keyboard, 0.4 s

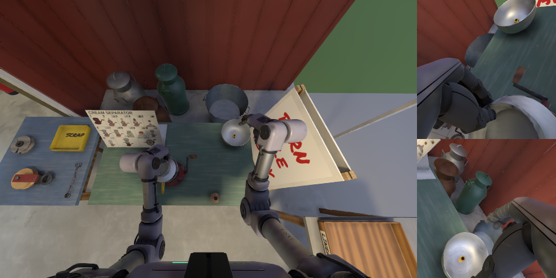R 189 592 264, 0 100 0, -50 0 87, 96, tips 15 -12 123, 26 105 124, 5 106 125, -16 106 122, -40 102 103. L -228 722 163, -8 99 -13, -50 -15 -85, 0, tips 15 -41 123, 21 -53 125, 5 -52 125, -12 -43 56, -28 -40 51. Base. Head 0 69. Camera 987, 0 93 36, 100 0 0

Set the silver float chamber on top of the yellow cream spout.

L> a3 f11 w3 i1
